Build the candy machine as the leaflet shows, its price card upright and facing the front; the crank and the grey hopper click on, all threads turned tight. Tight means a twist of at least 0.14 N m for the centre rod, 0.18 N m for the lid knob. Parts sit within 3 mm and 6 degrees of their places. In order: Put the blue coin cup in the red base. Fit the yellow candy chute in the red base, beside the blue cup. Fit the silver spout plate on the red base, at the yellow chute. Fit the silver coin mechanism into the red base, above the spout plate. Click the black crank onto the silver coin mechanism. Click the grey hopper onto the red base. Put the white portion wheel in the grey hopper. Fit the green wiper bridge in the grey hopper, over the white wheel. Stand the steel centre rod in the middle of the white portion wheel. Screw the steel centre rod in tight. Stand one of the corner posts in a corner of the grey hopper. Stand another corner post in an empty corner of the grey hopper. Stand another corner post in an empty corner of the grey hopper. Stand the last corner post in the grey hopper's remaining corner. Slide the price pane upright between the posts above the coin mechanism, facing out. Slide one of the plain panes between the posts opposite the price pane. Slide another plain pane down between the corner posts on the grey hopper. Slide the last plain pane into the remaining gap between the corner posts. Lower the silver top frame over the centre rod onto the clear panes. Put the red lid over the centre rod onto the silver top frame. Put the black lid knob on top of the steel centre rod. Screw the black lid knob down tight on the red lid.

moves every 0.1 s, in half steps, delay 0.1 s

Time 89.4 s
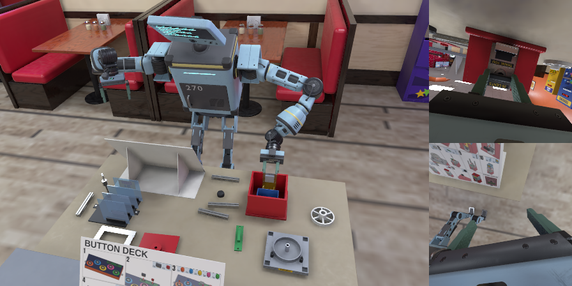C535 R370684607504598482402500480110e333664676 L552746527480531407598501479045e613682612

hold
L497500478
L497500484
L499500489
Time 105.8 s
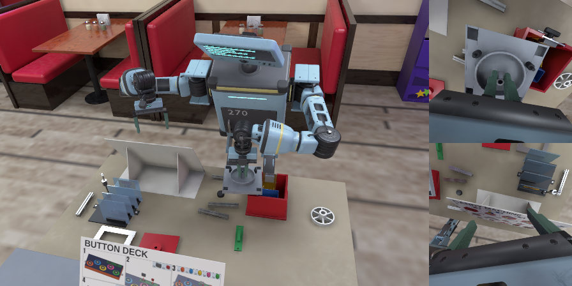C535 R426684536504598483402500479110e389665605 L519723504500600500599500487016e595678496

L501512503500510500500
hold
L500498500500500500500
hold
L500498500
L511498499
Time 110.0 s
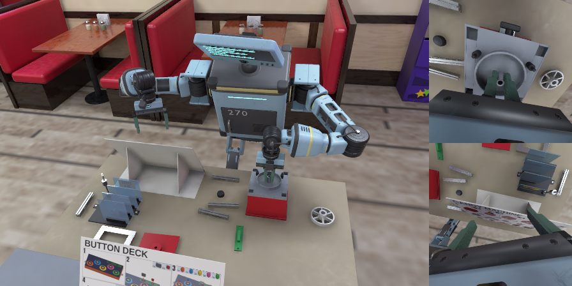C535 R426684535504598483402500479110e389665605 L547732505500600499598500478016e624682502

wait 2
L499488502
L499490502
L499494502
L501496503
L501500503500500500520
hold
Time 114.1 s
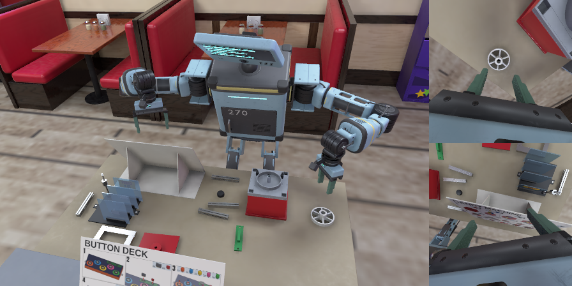C535 R426684536504598483402500479110e389664605 L600723482499600500466500594055e661673527

L516564503501430498500
L508574503500430500500e501512504
L504580501500430500500
L500578500500430500500
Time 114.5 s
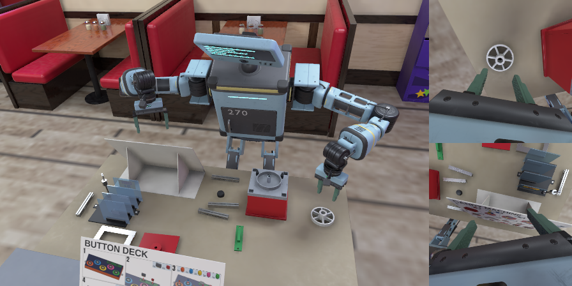C535 R426684536504598483402500479110e389664605 L603738483500600500423500564055e663676530

L499572502500438500500
L500560500498446499500
L500544500498462499500
L500528500500476500500
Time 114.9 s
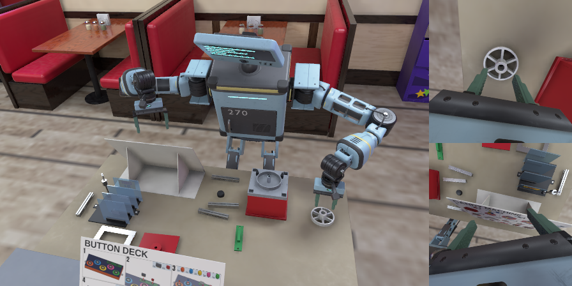C535 R426684536504598483402500479110e389664605 L603752483500600500403500525055e662681530

L500514500500488500500
hold
hold
hold
hold
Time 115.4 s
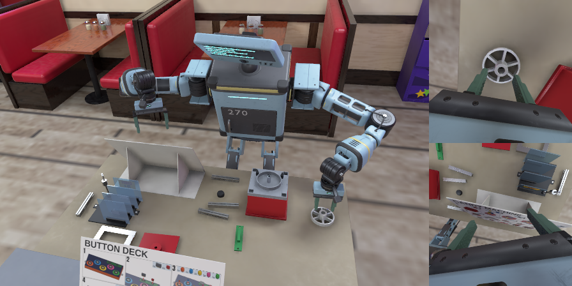C535 R426684536504598483402500479110e389664605 L603755483500600500402500518055e661682530

L499508497
L498516495
L498528493
L498534493
L499530497
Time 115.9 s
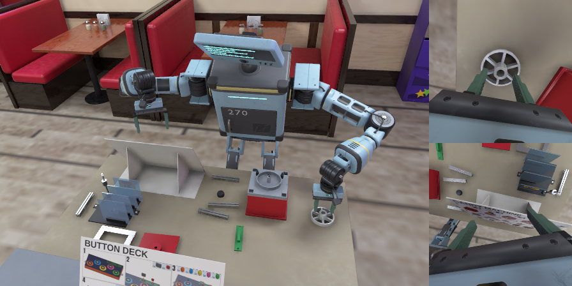C535 R426684536504598483402500479110e389664605 L602758482500600500402500518055e660684529

L500520500
hold
L500502500
L500500500497500501460
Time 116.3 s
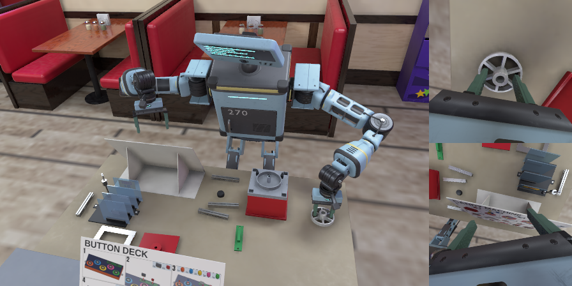C535 R426684536504598483402500479110e389664605 L602763481500600500402500518055e659686528

L500500500500500500460
L500500500500500500460
L500500500500500500461
hold
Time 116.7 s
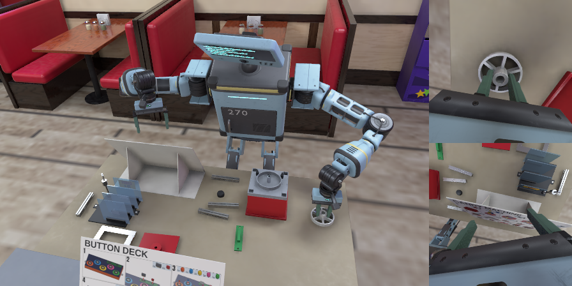C535 R426684536504598483402500479110e389664605 L602763481500600500402500518031e659686528

L500500500
hold
L500494500
L500484500
L501474498
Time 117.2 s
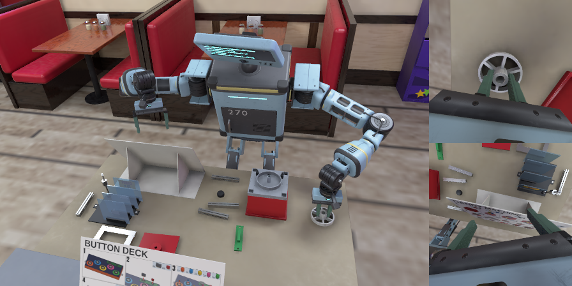C535 R426684536504598483402500479110e389664605 L602762481500600500402500518031e659686529

L499468497
L500472500
L500480500
L500490500
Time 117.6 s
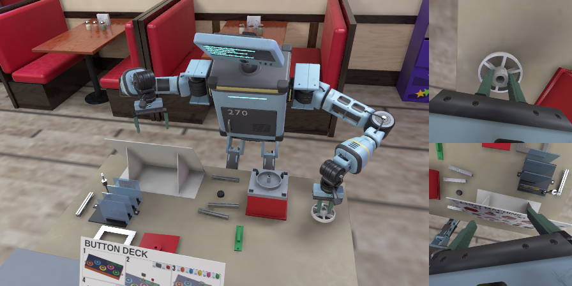C535 R426684536504598483402500479110e389664605 L602756481500600500402500518031e660684529

L500496500
hold
hold
L497488501500502500500
L492472504500504500500
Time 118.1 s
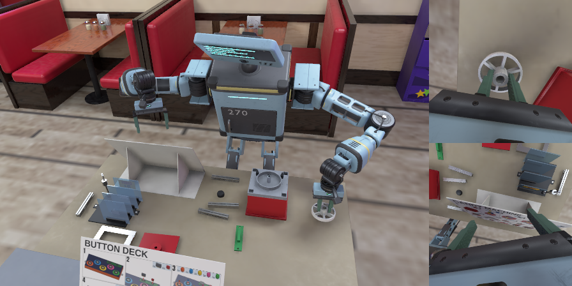C535 R426684536504598483402500479110e389664605 L602755481500600500402500518031e661683529

L484450505500508500500e502480494
L478432509500512500500e499474491
L473412510500516500500
L469400511502518501500
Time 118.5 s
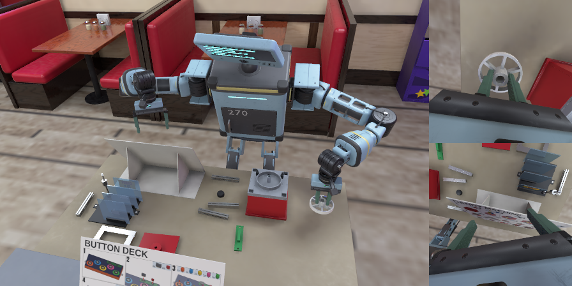C535 R426684536504598482402500479110e389664605 L598740483500600499404500527031e661678528

L466396512502518501500
L466396514503518499500
L459406516501520498500
L449420519500520500500
